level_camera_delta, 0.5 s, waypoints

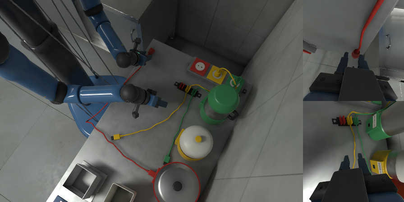R 13 1073 364, 61 79 6, 71 -52 -47, 28. L -64 1124 661, 44 73 53, -80 5 60, 33. Base. Camera 1174, -3 94 33, 100 4 0

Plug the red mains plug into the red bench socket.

R500500500 L496508513496503510507
